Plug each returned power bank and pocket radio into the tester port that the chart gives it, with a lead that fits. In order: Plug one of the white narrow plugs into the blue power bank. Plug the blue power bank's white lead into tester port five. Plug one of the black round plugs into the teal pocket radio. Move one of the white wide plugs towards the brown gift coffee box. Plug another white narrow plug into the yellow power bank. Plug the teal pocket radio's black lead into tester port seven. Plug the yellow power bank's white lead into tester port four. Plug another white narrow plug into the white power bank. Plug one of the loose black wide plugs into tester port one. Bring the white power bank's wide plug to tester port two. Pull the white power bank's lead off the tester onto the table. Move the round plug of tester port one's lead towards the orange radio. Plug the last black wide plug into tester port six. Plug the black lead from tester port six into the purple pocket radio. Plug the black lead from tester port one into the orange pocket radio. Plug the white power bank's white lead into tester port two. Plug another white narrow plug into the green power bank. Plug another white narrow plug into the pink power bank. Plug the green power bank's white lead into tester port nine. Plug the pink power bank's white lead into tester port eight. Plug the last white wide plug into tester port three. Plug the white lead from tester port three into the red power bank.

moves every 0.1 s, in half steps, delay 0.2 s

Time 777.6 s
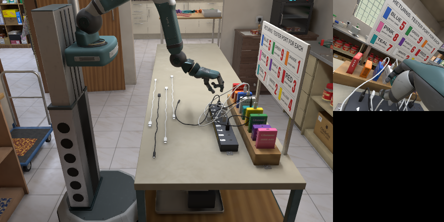C526 R554623548534594509586472458011t515527625i516564626m506544574e481500559

R436514456516520533500t500508498i501492498m500500498
R452530467512514524500t500502499i500497499m500500499
R472544480506508515500t500505499i500495499m500500498
R489550490t500498501i499505501m500500501
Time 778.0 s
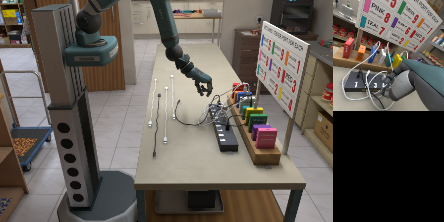C526 R541627540515597517583497445002t515533623i516558624m506544573e477495554

R499548496
R502546500
R500546502500500500500
R500546502
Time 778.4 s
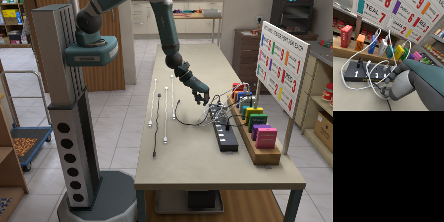C526 R539637539512598518583500444006t515532624i515562625m506544574e482503552

R500544502
R502536501500498500500
R503528503
R503524505
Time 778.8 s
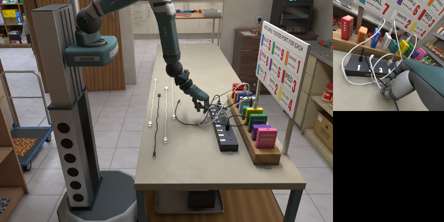C526 R540646540512598518583500444006t515531624i515562625m506544574e486511551

R501524506
R500514502
hold
hold
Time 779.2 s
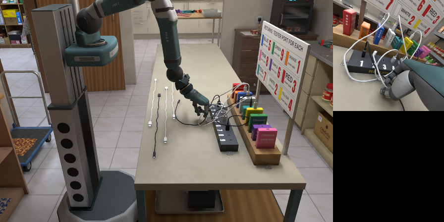C526 R540651541512598518583500445006t515531624i515562625m506544574e488515551

hold
Rt500505500i501496500
hold
Rt500505500
Rt500505500i500496500
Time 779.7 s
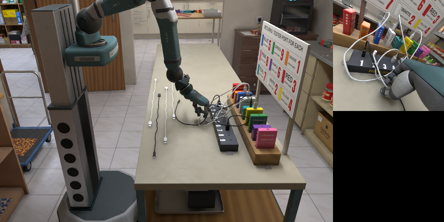C526 R540651541512598518583500445002t515535624i516559625m506544574e488515550

Rt500504500
Rt500505500i500496500
Rt500505500i501496500
Rt500506500i501495500
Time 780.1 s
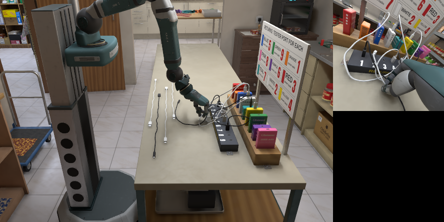C526 R540651541512598518583500445000t515539625i516556626m506544574e488515550

Rt500507499i501494499
Rt500508499i501493499
Rt500506498
Rt500511496i501488496m500500498
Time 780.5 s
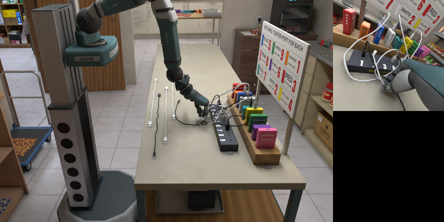C526 R540651541512598518583500445000t515540626i516555627m506544574e488515550

Rt501517495i502485495m500500497
Rt501518494i502486495m500500497
Rm500500497
Rt501517495m500500497
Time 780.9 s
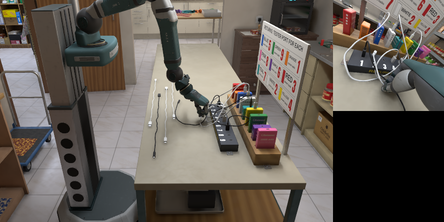C526 R540651541512598518583500445000t515541626i517551625m506544571e488515550

Rm500500497
Rm500500497
Rm500500497
Rm500500497
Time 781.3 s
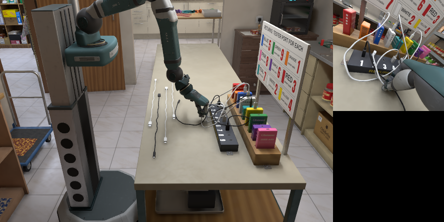C526 R540651541512598518583500445000t515542626i516552626m506544568e488515550

Rm500500497
Rm500500497
Rm500501498
hold
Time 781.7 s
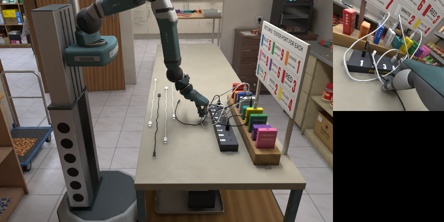C526 R540651541512598518583500445000t515542626i516552626m506545563e488515550

hold
R499474502
R499448504500498500500
R497436505
R495436505
